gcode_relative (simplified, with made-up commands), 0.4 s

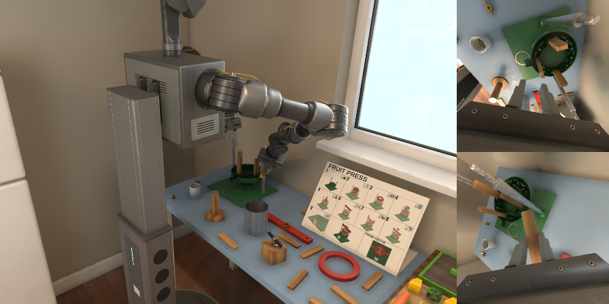R 471 -77 951, 22 50 -84, 54 -78 -32, 23. L 457 131 1021, 0 -24 -97, 86 -50 12, 30. Base. Camera -642 -1034 1667, 62 67 -40, 74 -68 1

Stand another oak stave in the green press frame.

T1 G91 G1 X-28.0 Y74.9 Z37.4 A10.0 B-14.2 C20.5 S0.0
T2 G91 G1 X-24.5 Y30.8 Z44.9 A-10.9 B-14.4 C-26.4 S33.7
